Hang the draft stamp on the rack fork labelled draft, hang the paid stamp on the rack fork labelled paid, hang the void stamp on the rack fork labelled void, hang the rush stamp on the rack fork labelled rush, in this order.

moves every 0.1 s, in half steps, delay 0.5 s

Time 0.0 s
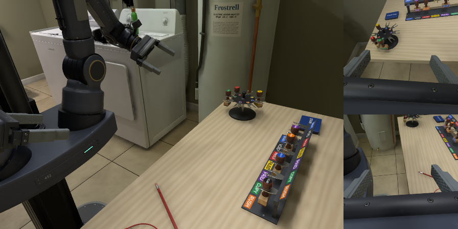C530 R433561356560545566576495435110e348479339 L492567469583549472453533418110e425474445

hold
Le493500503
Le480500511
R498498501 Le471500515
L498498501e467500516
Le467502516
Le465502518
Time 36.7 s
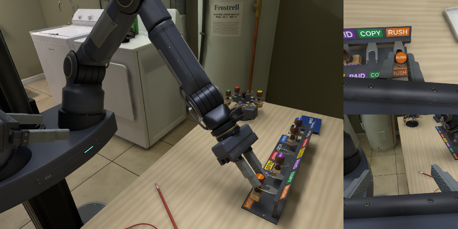C530 R433561356560545566576495435110e348479339 L546606351550570449428500430022e478504413

hold
hold
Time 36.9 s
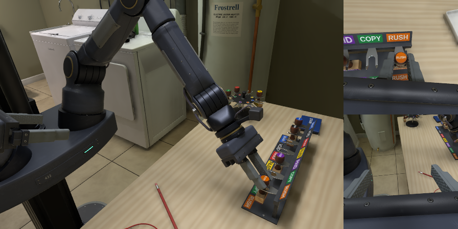C530 R433561356560545566576495435110e348479339 L548606349550570449428500430022e480505414

L497500503500500500514
hold
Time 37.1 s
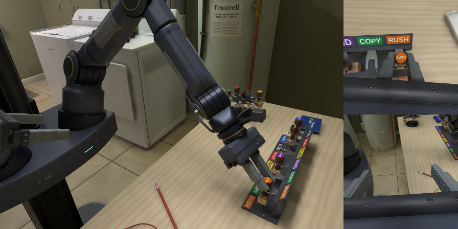C530 R433561356560545566576495435110e348479339 L549606349550570449428500430022e481506414

hold
L498500501
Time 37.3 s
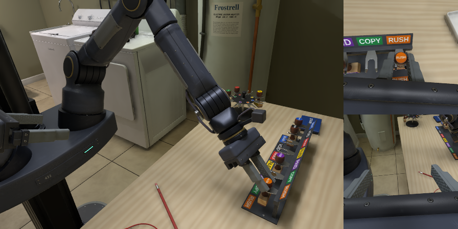C530 R433561356560545566576495435110e348479339 L549606348550570449428500430022e481507414

hold
hold
L495492504
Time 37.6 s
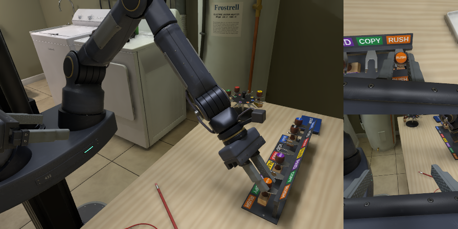C530 R433561356560545566576495435110e348479339 L549606349550570449428500430022e481507413

L489484512
L479470522
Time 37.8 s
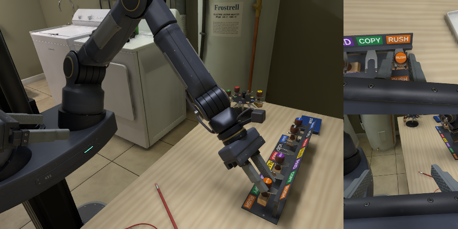C530 R433561356560545566576495435110e348479339 L549607349550570449428500430033e481507413

L468454534
L457440542
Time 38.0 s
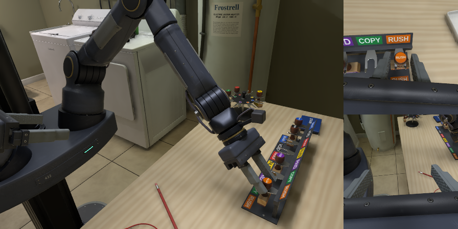C530 R433561356560545566576495435110e348479339 L549607349550570449428500430036e481507413

L451430550
L451430550
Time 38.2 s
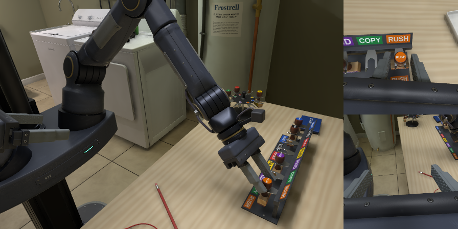C530 R433561356560545566576495435110e348479339 L549606349550570449428500430036e481506414

L454436548
L463450537
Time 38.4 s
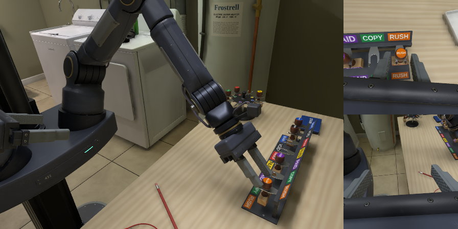C530 R433561356560545566576495435110e348479339 L546602352550570449428500430036e479504415

L473462527
L484480515
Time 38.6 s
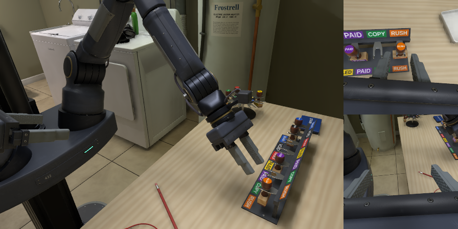C530 R433561356560545567576495435110e348479339 L542596356550570449428500430036e475498419

L492492506
hold
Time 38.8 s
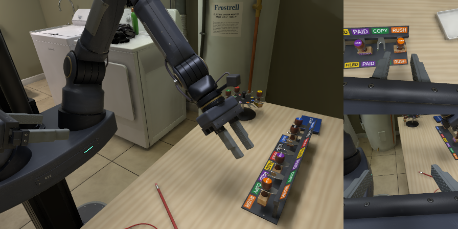C530 R433561356560545567576495435110e348479339 L537589362550570449428500430036e469491426

L498498501
hold
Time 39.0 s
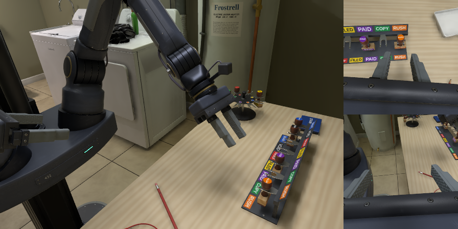C530 R433561356560545567576495435110e348479339 L533584365550570449428500430036e465487432

hold
hold
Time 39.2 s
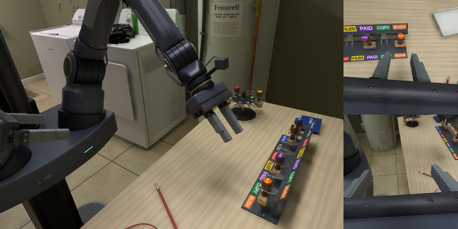C530 R433561356560545566576495435110e348479339 L532582366550570449428500430036e464486436

hold
hold
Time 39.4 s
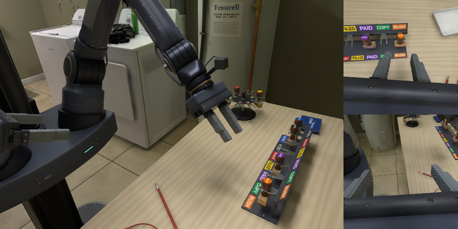C530 R433561356560545566576495435110e348479339 L532582366550570449428500430036e464485436

hold
hold
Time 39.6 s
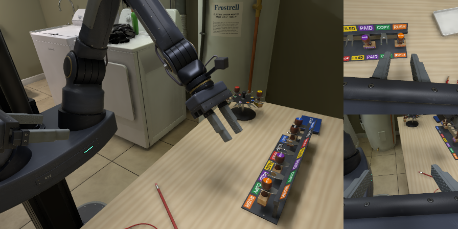C530 R433561356560545566576495435110e348479339 L532582366550570449428500430036e464486436

hold
hold
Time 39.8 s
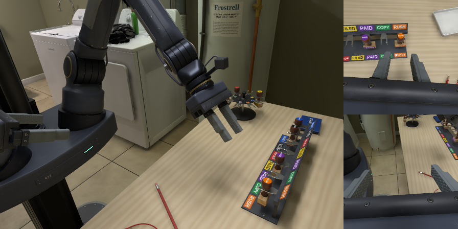C530 R433561356560545566576495435110e348479339 L532582366550570449428500430036e464486436

hold
hold
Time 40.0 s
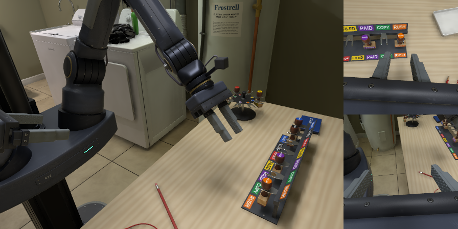C530 R433561356560545566576495435110e348479339 L532582366550570449428500430036e464486436

hold
hold
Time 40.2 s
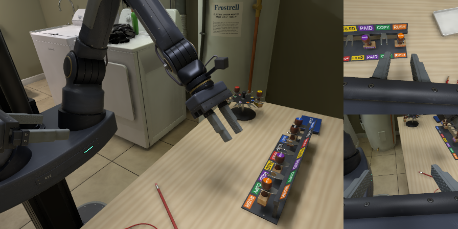C530 R433561356560545566576495435110e348479339 L532582366550570449428500430036e464486436

done
